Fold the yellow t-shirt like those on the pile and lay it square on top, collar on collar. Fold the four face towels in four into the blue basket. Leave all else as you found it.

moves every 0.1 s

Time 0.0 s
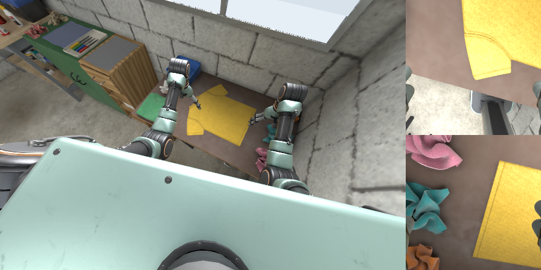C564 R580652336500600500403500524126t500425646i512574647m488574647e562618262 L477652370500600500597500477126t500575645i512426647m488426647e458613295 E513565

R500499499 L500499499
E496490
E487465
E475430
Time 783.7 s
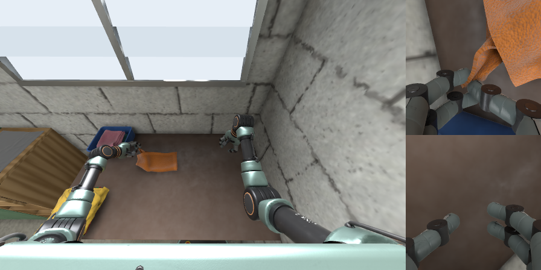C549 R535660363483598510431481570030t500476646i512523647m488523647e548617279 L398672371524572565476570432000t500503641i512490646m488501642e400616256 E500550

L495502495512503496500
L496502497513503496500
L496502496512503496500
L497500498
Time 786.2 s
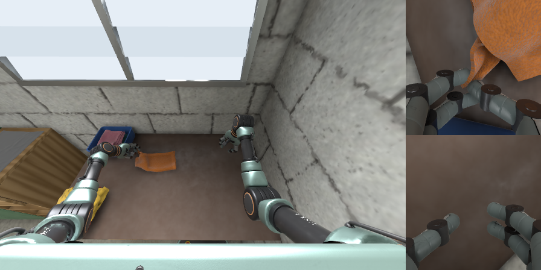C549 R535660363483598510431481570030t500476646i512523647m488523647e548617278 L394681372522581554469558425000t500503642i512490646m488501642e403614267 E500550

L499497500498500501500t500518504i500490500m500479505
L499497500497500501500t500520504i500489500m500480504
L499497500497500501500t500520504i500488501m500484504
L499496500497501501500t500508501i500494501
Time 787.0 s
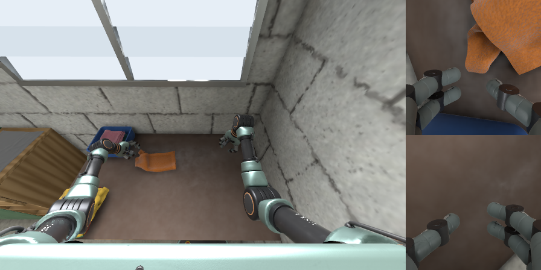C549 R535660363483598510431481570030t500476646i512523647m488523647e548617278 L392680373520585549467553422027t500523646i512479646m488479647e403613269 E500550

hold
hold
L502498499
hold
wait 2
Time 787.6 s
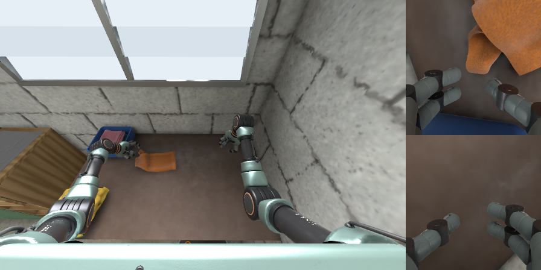C549 R535660363483598510431481570030t500476646i512523647m488523647e548617278 L393680373520585549467553422026t500522646i512479646m488479647e403613269 E500550

L500491498495503502500t500502500i500498500m500498500
L498484498491506504500
L496479498489507506500
L497481496489507506500
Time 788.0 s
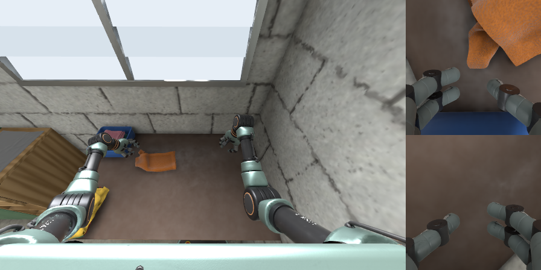C549 R535660363483598510431481570030t500476646i512523647m488523647e548617278 L392675372519590539460544419029t500524646i512477646m488477647e403610273 E500550

L501483495491509506500
L504486493493512506500
L506488492494513507500
L506488492495513507500
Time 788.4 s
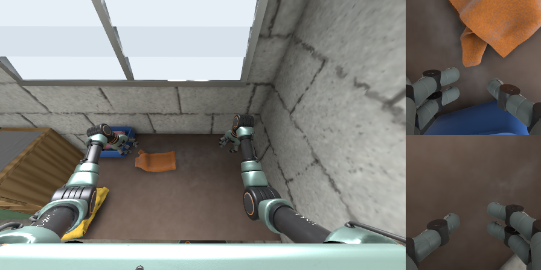C549 R535660363483598510431481570030t500476646i512523647m488523647e548617278 L392670370515595526444530423030t500524646i512477646m488477647e404609277 E500550

L507488492495512507500
L507488492495513507500
L507488492495513507500
L505488493495512507500
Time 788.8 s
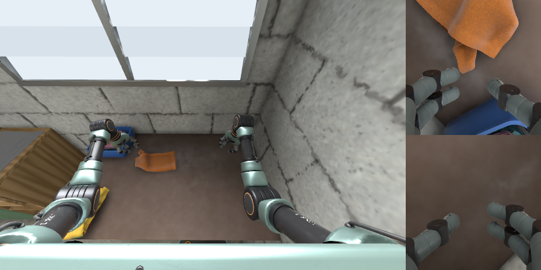C549 R535660363483598510431481570030t500476646i512523647m488523647e548617278 L395665366510598517428519433030t500524646i512477646m488477647e406609278 E500550

L503492495497507504500
hold
hold
hold
L501499499
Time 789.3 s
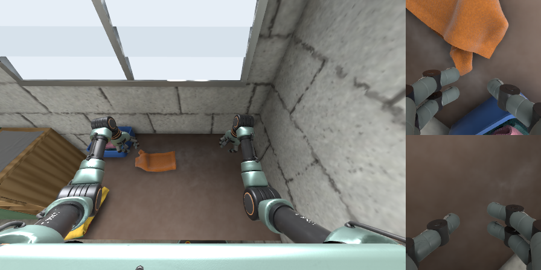C549 R535660363483598510431481570030t500476646i512523647m488523647e548617278 L395664365507599514423514437030t500524646i512477646m488477647e407609279 E500550

L502499498500499500500t500499500m500501500
L503501493501494499500i500501500
L504503488501488498500
L504504486502485498500
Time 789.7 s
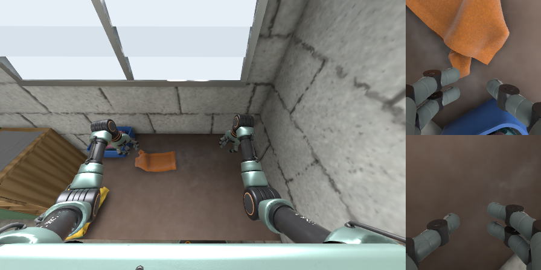C549 R535660363483598510431481570030t500476646i512523647m488523647e548617278 L396665363507598516431516429028t500523646i512478646m488478647e406611275 E500550

L505503485502484497500
L505504485502484497500
L505504485502484497500
L505504486502484497500
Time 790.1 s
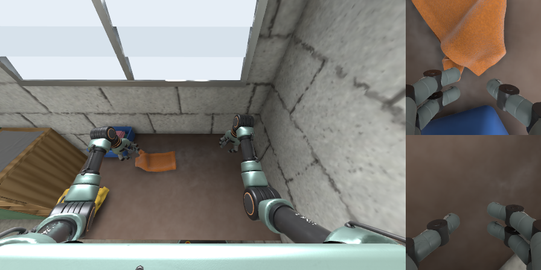C549 R535660363483598510431481570030t500476646i512523647m488523647e548617278 L398668356507598521453522414028t500523646i512478646m488478647e403615265 E500550

L505504485502484497500
L505504486502485497500
L505504485502485497500
L505504485502484497500
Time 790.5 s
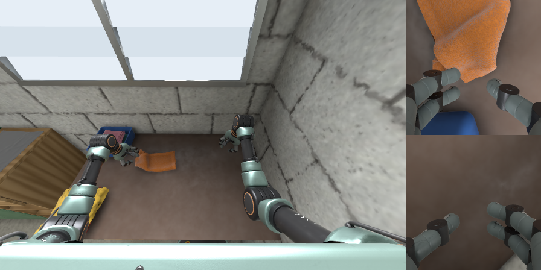C549 R535660363483598510431481570030t500476646i512523647m488523647e548617278 L399669351506597525471525408028t500523646i512478646m488478647e402616258 E500550

L505503486502485498500
L503501492502491499500
hold
hold
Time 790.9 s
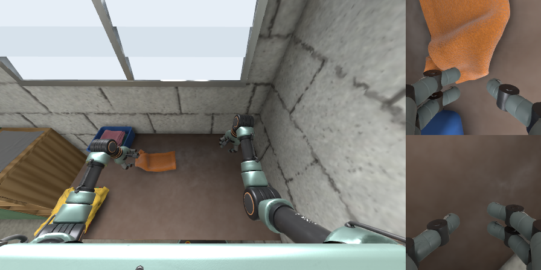C549 R535660363483598510431481570030t500476646i512523647m488523647e548617279 L400670349505596527482527405028t500523646i512478646m488478647e401617253 E500550

L501499499
L501500499
L502506498
L504513498500501500500
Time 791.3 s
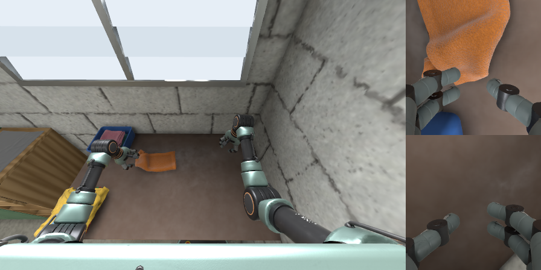C549 R535660363483598510431481570030t500476646i512523647m488523647e548617279 L401672349505596527482527406028t500523646i512478646m488478647e401618253 E500550

L506517498500502500500
L506517498500503500500
L503514499
L502513499
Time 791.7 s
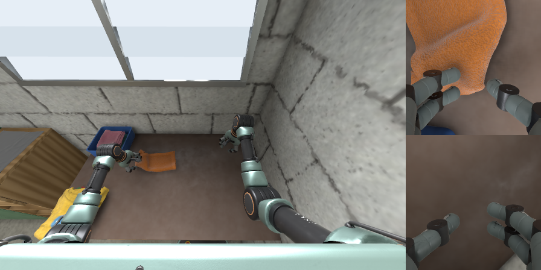C549 R535660363483598510431481570030t500476646i512523647m488523647e548617278 L402679348506596527479527406028t500523646i512478646m488478647e404619253 E500550

L501512499
L501511498
L500506499500500500500
hold
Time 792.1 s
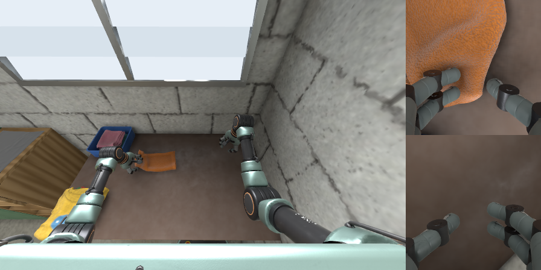C549 R535660363483598510431481570030t500476646i512523647m488523647e548617279 L402683349506596527479527406028t500523646i512478646m488478647e406620254 E500550

Li500499500
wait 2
L501500499
L501501499
L501502500
Li500500501
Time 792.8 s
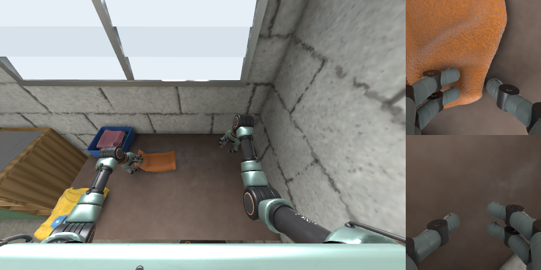C549 R535660363483598510431481570030t500476646i512523647m488523647e548617279 L402684349506596527479527406028t500523646i512477646m488478647e406620254 E500550

L501501500t500501500
hold
L501502500
hold
Li500499500
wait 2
L501501500501500499500t500499500i500502500m500502500
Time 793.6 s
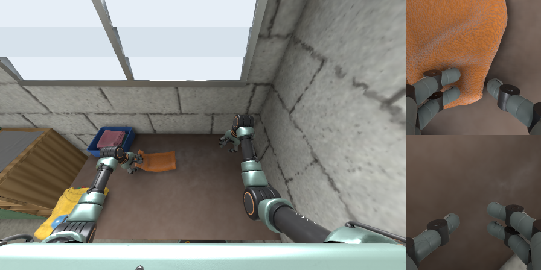C549 R535660363483598510431481570030t500476646i512523647m488523647e548617279 L402684349506596526479527406029t500524645i512478647m488478647e406620255 E500550

L501502500503500499500t500495499i500506499m500505499
L501502501504500499500t500488496i500511497m500510497
L501501502505500499500t500479492i500516494m500515494
L501500502505500499500t500480492i500516494m500515494
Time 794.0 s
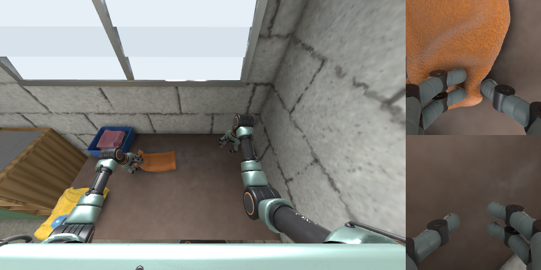C549 R535660363483598510431481570030t500476646i512523647m488523647e548617279 L402685350507595530479531407010t500513642i512487644m488487644e406620253 E500550

L501499501505500499500t500482492i500516494m500515495
L501500500505500499500
L501500500505500499500t500489496i500511497m500511497
L501501501504500499500t500486494i500513495m500513495
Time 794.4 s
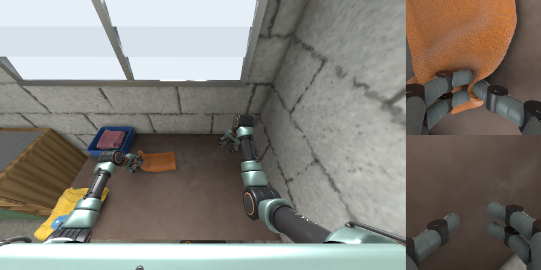C549 R535660363483598510431481570030t500476646i512523647m488523647e548617279 L403685350509593537480538410001t500508641i512491644m488490644e405620250 E500550

L501501502504500499500
L501500501503500500500t500483491i500516493m500515493
L501500500502500500500t500484492m500515494
L501500500i500515494
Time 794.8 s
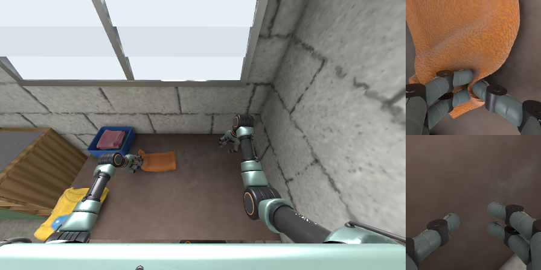C549 R535660363483598510431481570030t500476646i512523647m488523647e548617279 L403685351509591541480542411000t500508641i512491644m488491644e404620249 E500550

Lt500485493i500514494m500514494
L501500500t500486493
L501501501t500487494i500513495m500512495
Lt500488494i500512495m500511495
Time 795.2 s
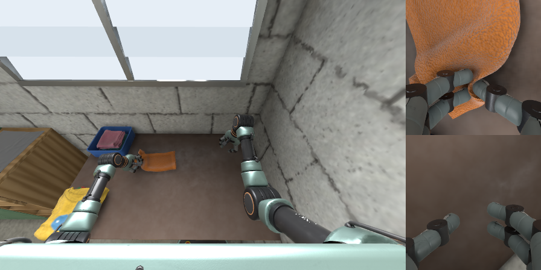C549 R535660363483598510431481570030t500476646i512523647m488523647e548617279 L403685351510591541480542411000t500508642i512491645m488491645e405620249 E500550

Lt500489496i500510496m500510496
Lt500490496
L501501500t500491497i500509497m500509497
Lt500485493i500514494m500514494
Lt500484492m500515493
Lt500478487i500520490m500520490
Lt500476486i500521489m500521489
Lm500522489
L501502500
hold
L501501500
Li500522489
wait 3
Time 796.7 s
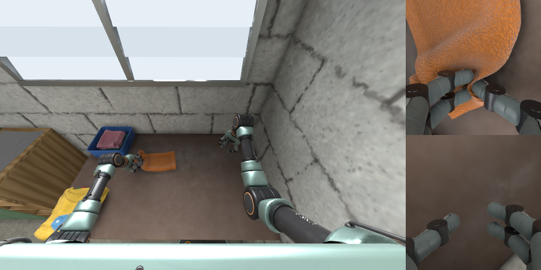C549 R535660363483598510431481570030t500476646i512523647m488523647e548617279 L403685352510591541480542412000t500507642i512492645m488491645e405620249 E500550

L500496499499500500500
L500494498498500501500
L499492498497499501500t500476485
L500490497497499501500
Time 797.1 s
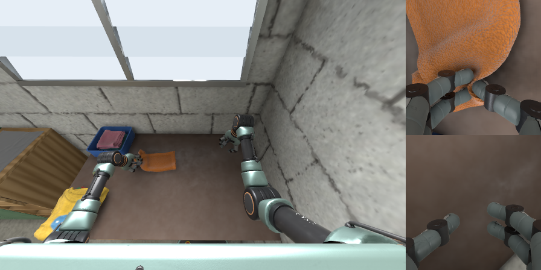C549 R535660363483598510431481570030t500476646i512523647m488523647e548617279 L402683351509592539481540410000t500508643i512492645m488492645e404620249 E500550

L499488497498500501500
L499489495498500501500
L498490491498500501500
L497492487498500501500
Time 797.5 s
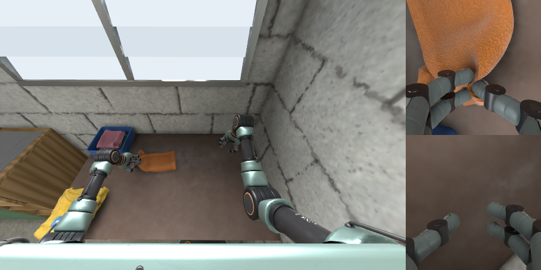C549 R535660363483598510431481570030t500476646i512523647m488523647e548617279 L401679348507593536480537409000t500508642i512492645m488492645e402619248 E500550

L497492485498500500500
L497492484498500500500
L496492484
L497493484498500500500
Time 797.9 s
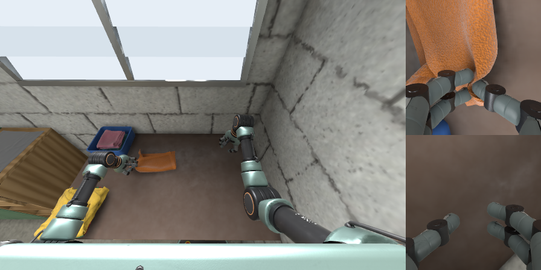C549 R535660363483598510431481570030t500476646i512523647m488523647e548617279 L400677342507594534480535408000t500508643i512492645m488492645e397617243 E500550

L498494483498500500500
L499495483
L500497481498500501500
L500497481
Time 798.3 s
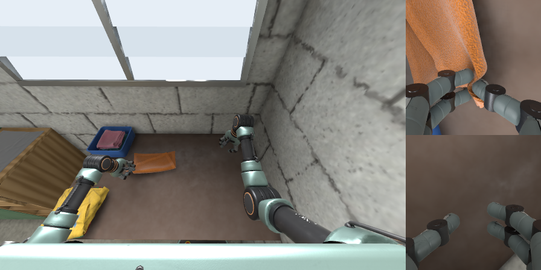C549 R535660363483598510431481570030t500476646i512523647m488523647e548617279 L399675335507595531480532407000t500508643i512492645m488492645e393614238 E500550

L499497482498500500500
L499497482
L500497488499500500500
hold
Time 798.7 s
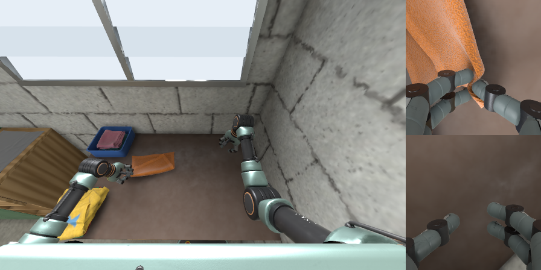C549 R535660363483598510431481570030t500476646i512523647m488523647e548617279 L399675330507595530480530407000t500508643i512492645m488492645e388610233 E500550

hold
hold
hold
hold
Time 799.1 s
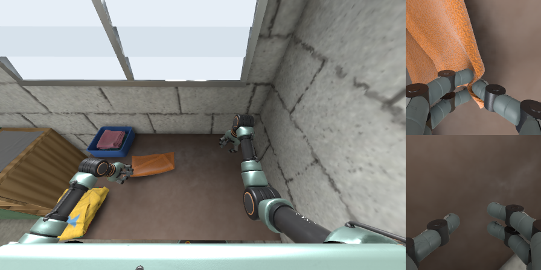C549 R535660363483598510431481570030t500476646i512523647m488523647e548617279 L399675330507595530480530407000t500508643i512492645m488492645e388610233 E500550

L501496504503499500500
L501493509505498500500
L500492512507497499500
L500492513507497499500
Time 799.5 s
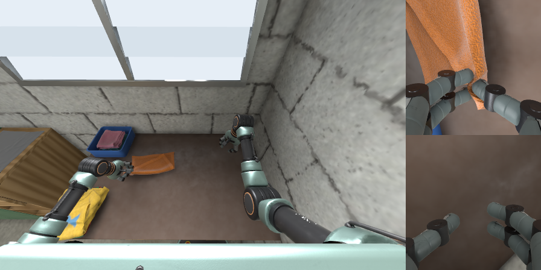C549 R535660363483598510431481570030t500476646i512523647m488523647e548617279 L398672334507593537483537409000t500507642i512492645m488492645e388610233 E500550

L501493512507497499500
L501493512507497499500
L500495512506497499500
L499498514505497499500
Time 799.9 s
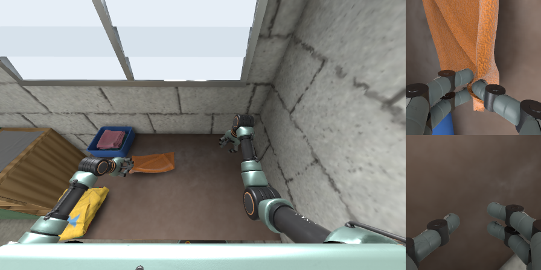C549 R535660363483598510431481570030t500476646i512523647m488523647e548617279 L398670340506589545488545412000t500507642i512492645m488492645e388611234 E500550

L499500515505497500500
L498500515505497500500
L498500514505497500500
L498501514505496500500
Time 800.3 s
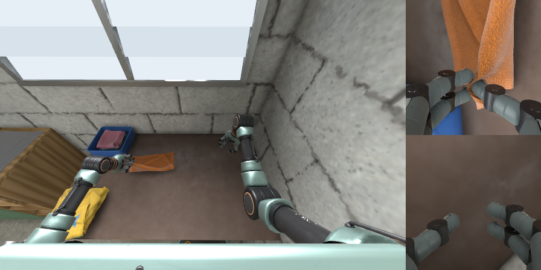C549 R535660363483598510431481570030t500476646i512523647m488523647e548617279 L397671346505586551492551415000t500507642i512492645m488492645e392613237 E500550

L498504513505496500500
L497507512503495500500
L496509511503495500500
L497508511503495500500
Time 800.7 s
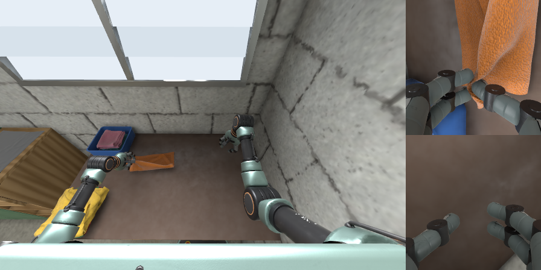C549 R535660363483598510431481570030t500476646i512523647m488523647e548617279 L395675352501583555498555417000t500507642i512492645m488492645e396616240 E500550

L498505506
L500500502
hold
hold
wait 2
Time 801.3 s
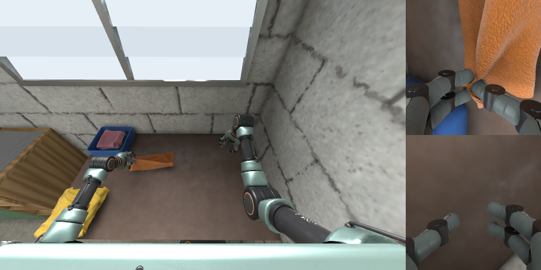C549 R535660363483598510431481570030t500476646i512523647m488523647e548617279 L395675353500583556499556417000t500507642i512492645m488492645e398617241 E500550

L500495500504500500500
L499490501507500500500
L499488501509500500500
L499487501510500500500
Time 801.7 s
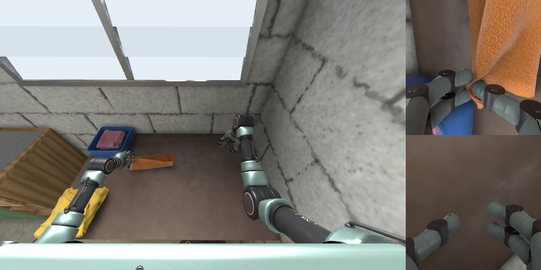C549 R535660363483598510431481570030t500476646i512523647m488523647e548617279 L395673354500578563499563422000t500507642i512492645m488492645e396616238 E500550

L499489501510500500500
L499489502510500500500
L499492505511500500500
L499497507512500500500
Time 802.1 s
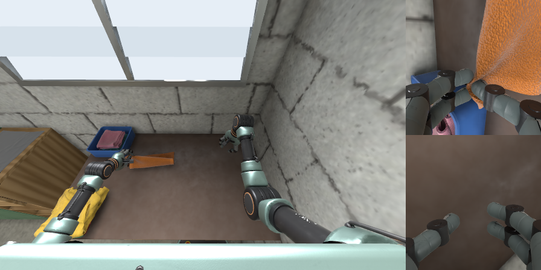C549 R535660363483598510431481570030t500476646i512523647m488523647e548617279 L394669356501568573499573432000t500507642i512492646m488492646e394615234 E500550

L499500508513500500500
L498499508512499500500
L499499504508499500500
L500499501503500500500
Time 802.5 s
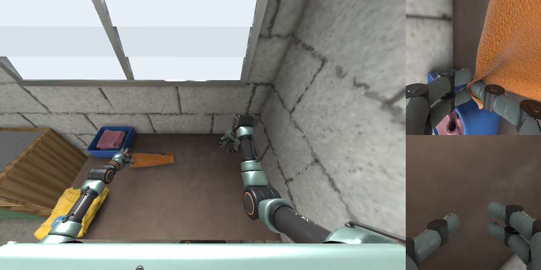C549 R535660363483598510431481570030t500476646i512523647m488523647e548617279 L393669359500556583500583444000t500506642i512492646m488492646e396616233 E500550

Lt500477486
hold
Lm500522488
hold
L501499498499500500500
L502501495495500500500
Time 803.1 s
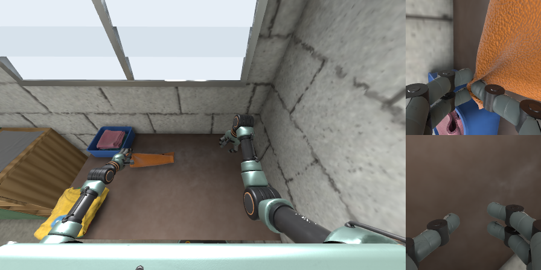C549 R535660363483598510431481570030t500476646i512523647m488523647e548617279 L393669359501557582499582443000t500506642i512492646m488492646e396616234 E500550

L502503492490500500500
L501503490488500500500
L501504490487500500500
L502505489487500500500
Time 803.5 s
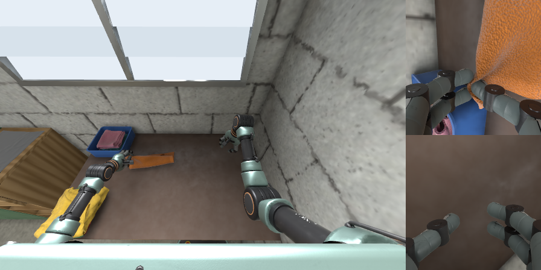C549 R535660363483598510431481570030t500476646i512523647m488523647e548617279 L393671356501569573499573431000t500507642i512492646m488492646e395615235 E500550

L502504489487500500500
L501504488487500500500
L501504487487501500500
L502504486487502500500
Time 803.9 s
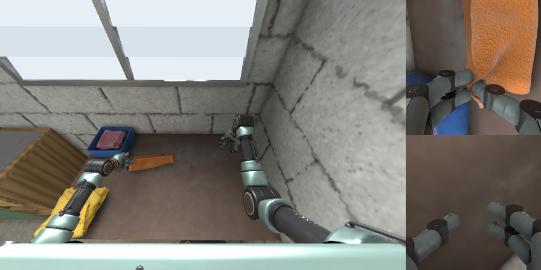C549 R535660363483598510431481570030t500476646i512523647m488523647e548617279 L393674351501581559499559419000t500507642i512492646m488492645e394615237 E500550

L502504486487502500500
L502504487487501500500
L502504486487502501500i500522488
L502503486487503501500
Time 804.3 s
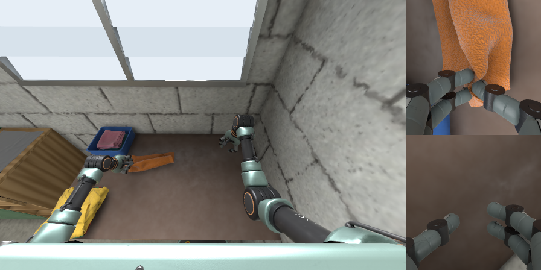C549 R535660363483598510431481570030t500476646i512523647m488523647e548617279 L394676345502590543496543410000t500507642i512492646m488492645e394615240 E500550

L502502486488503501500
L502501485488503501500
L502501486488503501500
L502500491t500476485
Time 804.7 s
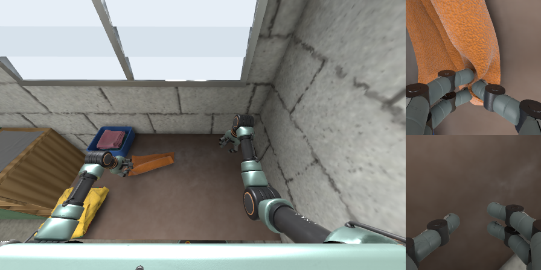C549 R535660363483598510431481570030t500476646i512523647m488523647e548617279 L394677339502596526492526404000t500507643i512492645m488493645e395616244 E500550

L502499496497501500500
hold
hold
hold
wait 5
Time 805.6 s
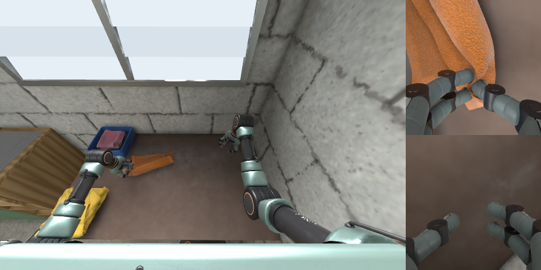C549 R535660363483598510431481570030t500476646i512523647m488523647e548617279 L395678338503597524491524403000t500507643i512492645m488493645e396616245 E500550

L502501495
L503503491499501500500
L504504489498501501500
L504503489497501501500
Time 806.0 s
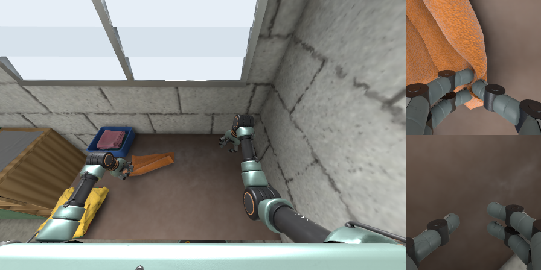C549 R535660363483598510431481570030t500476646i512523647m488523647e548617279 L396679335502598522490522403000t500507643i512492645m488493645e396616243 E500550

L504503490497501500500
L504503490498502500500
L504504489498502500500
L504503490498501500500
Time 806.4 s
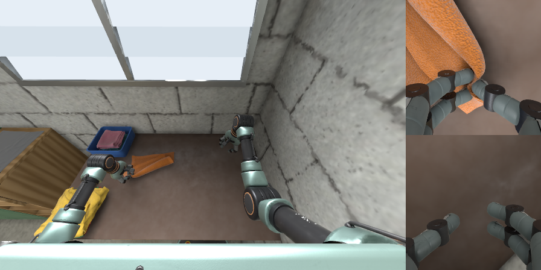C549 R535660363483598510431481570030t500476646i512523647m488523647e548617279 L397681331503598518488519403000t500507643i512492645m488493645e396616241 E500550

L503502493
hold
hold
hold
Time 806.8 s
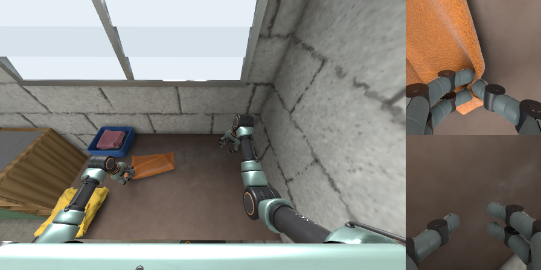C549 R535660363483598510431481570030t500476646i512523647m488523647e548617279 L397682330503598518488518402000t500507643i512492645m488493645e396617240 E500550

hold
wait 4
L500498498t500478487i500520490m500519490
L500498496t500491495i500508496m500507496
L501498496499500501500t500509501i500492500m500491500
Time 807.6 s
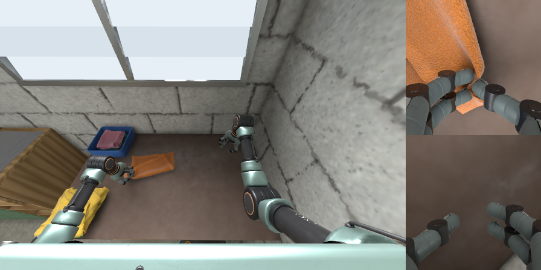C549 R535660363483598510431481570030t500476646i512523647m488523647e548617279 L397681329503598518488518402000t500507643i512492645m488492645e396616240 E500550

L501498496t500517503i500485501m500485501
L501498496t500519503i500483501m500484501
L500498495t500513502i500488501
L500498496t500504501i500495501m500495501
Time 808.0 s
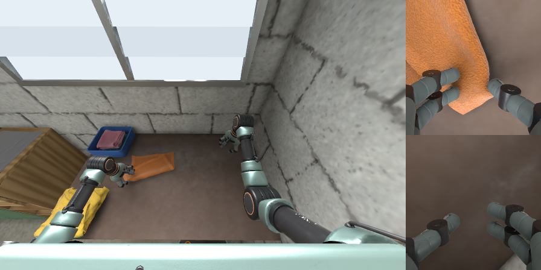C549 R535660363483598510431481570030t500476646i512523647m488523647e548617279 L397681328502599517487517402032t500525645i512476646m488477646e395616239 E500550

L501498496500501500500i500500501m500499500
Lt500499500i500501500m500501500
hold
hold
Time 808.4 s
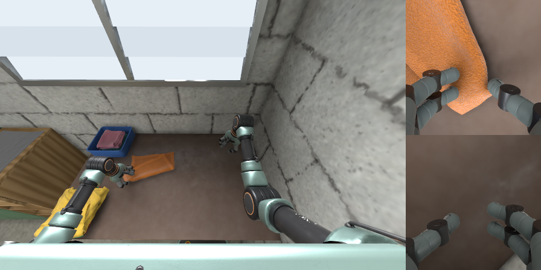C549 R535660363483598510431481570030t500476646i512523647m488523647e548617279 L397681327502599517487517402030t500524646i512477647m488477647e395616238 E500550

L499492499499499499500
L498485499499498498500
L498481499498497498500
L497482499497497497500
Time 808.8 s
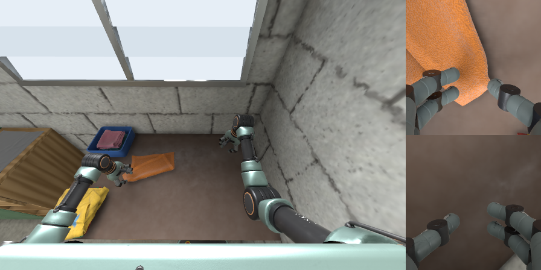C549 R535660363483598510431481570030t500476646i512523647m488523647e548617279 L396675327504599515490515402030t500524645i512477647m488477647e392613239 E500550

L493481505495494496500
L488480511491490494500
L486478515489489493500
L486479515490490494500
